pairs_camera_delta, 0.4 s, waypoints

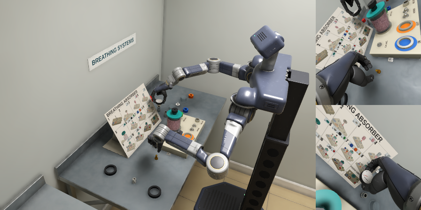R 8 -27 1680, -3 83 55, -96 -18 21, 41, tips 15 19 124, 24 74 126, 6 75 125, -11 43 56, -22 42 51. L 1 242 1432, -3 83 56, 24 55 -80, 20, tips 15 -30 124, 24 -64 125, 6 -64 125, -10 -40 66, -21 -39 59. Base. Camera 1928, 3 -83 -56

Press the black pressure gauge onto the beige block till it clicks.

R: position x=+27 y=+76 z=-125 rotation rx=+0.4 ry=-3.8 rz=-2.7 grip=-15 thumb thumb_x=+2 thumb_y=+24 thumb_z=-5 index index_x=-1 index_y=-12 index_z=-2 middle middle_x=+0 middle_y=-11 middle_z=-3 ring ring_x=+0 ring_y=+0 ring_z=+0 little little_x=+1 little_y=-1 little_z=+0 | L: position x=+0 y=+0 z=+0 grip=-1 thumb thumb_x=+0 thumb_y=+0 thumb_z=+0 index index_x=+0 index_y=+0 index_z=+0 middle middle_x=+0 middle_y=+0 middle_z=+0 ring ring_x=+0 ring_y=+0 ring_z=+0 little little_x=+0 little_y=+0 little_z=+1 | base forward=+0 left=+0 turn_left=+0.0
